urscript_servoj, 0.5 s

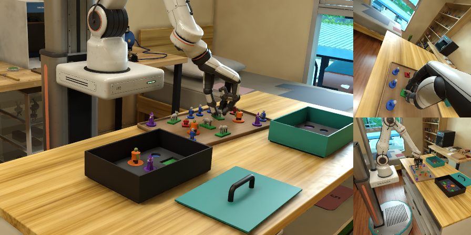R joints -1 15 135 -92 -40 61, 480 141 889, 2 4 -100, 47 88 4, 9, tips 21 51 178, 34 80 179, 9 82 178, -14 57 94, -30 56 85. Torso joints 559. Base. Camera 1317 -1050 1314, -62 72 -31, 74 67 6
servoj([-0.0103, 0.2642, 2.3525, -1.6032, -0.7010, 1.0575])
rq_move(239)
set_thumb([0.021, 0.051, 0.178])
set_index([0.034, 0.080, 0.179])
set_middle([0.009, 0.082, 0.178])
set_ring([-0.014, 0.057, 0.094])
set_little([-0.030, 0.056, 0.085])
set_torso([0.559])
set_base([0.000, 0.000, 0.0000])

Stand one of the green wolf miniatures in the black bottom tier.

servoj([0.0047, 0.1900, 2.3485, -1.7039, -0.7237, 1.1986])
rq_move(255)
set_thumb([0.022, 0.060, 0.175])
set_index([0.033, 0.075, 0.176])
set_middle([0.009, 0.078, 0.176])
set_ring([-0.014, 0.057, 0.086])
set_little([-0.029, 0.057, 0.077])
set_base([0.000, 0.000, -0.0005])
